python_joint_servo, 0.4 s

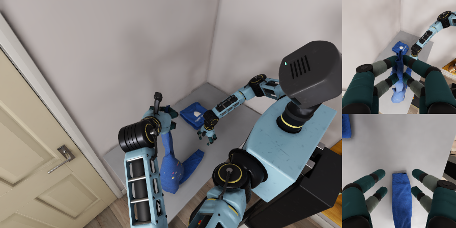R joints 56 35 -102 95 57 -63 -111, 375 -129 117, -1 0 -100, -100 -3 1, 45, tips 19 -31 131, 19 30 131, -19 31 131, -19 -30 131. L joints 68 105 -36 131 -36 62 -121, 362 213 661, 38 -73 -57, -89 -46 0, 0, tips 20 9 130, 19 -7 128, -19 -6 128, -19 10 131. Torso joints 939. Base. Camera 52 480 1146, 47 -44 -76, -70 -72 -2
right.servo_j([0.976, 0.614, -1.781, 1.653, 0.988, -1.108, -1.939])
right.gripper.move(0.045)
right.move_thumb(0.019, -0.031, 0.131)
right.move_index(0.019, 0.030, 0.131)
right.move_middle(-0.019, 0.031, 0.131)
right.move_ring(-0.019, -0.030, 0.131)
left.servo_j([1.186, 1.839, -0.621, 2.284, -0.623, 1.075, -2.117])
left.gripper.move(0.000)
left.move_thumb(0.020, 0.009, 0.130)
left.move_index(0.019, -0.007, 0.128)
left.move_middle(-0.019, -0.006, 0.128)
left.move_ring(-0.019, 0.010, 0.131)
torso.move(0.939)
base.move(0.000, 0.000, 0.000)

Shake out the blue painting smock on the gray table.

right.servo_j([0.893, 0.439, -1.812, 1.431, 0.947, -1.022, -2.009])
right.gripper.move(0.046)
right.move_thumb(0.019, -0.032, 0.131)
right.move_index(0.019, 0.031, 0.131)
right.move_ring(-0.019, -0.031, 0.131)
left.servo_j([1.186, 1.839, -0.621, 2.283, -0.622, 1.076, -2.118])
left.move_thumb(0.019, -0.009, 0.120)
left.move_index(0.019, 0.019, 0.112)
left.move_middle(-0.019, 0.018, 0.113)
left.move_ring(-0.019, -0.020, 0.111)
